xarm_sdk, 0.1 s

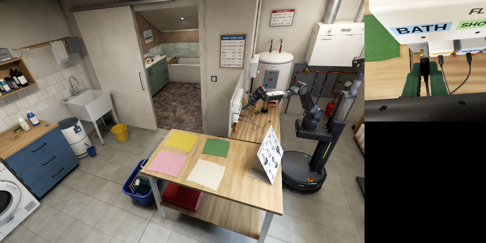R 714 375 337, 55 0 -84, 1 -100 0, 13. Base. Camera 601 1948 1252, 37 -74 -56, -92 -39 -9
arm.set_servo_cartesian([713.7, 374.7, 336.6, 179.9, -33.1, 0.4])
arm.set_gripper_position(97)
base.move(0.0, 0.0, 0.0)

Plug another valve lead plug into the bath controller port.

arm.set_servo_cartesian([716.9, 375.2, 337.5, 180.3, -33.3, 0.4])
arm.set_gripper_position(0)
base.move(-0.1, 0.0, 0.0)
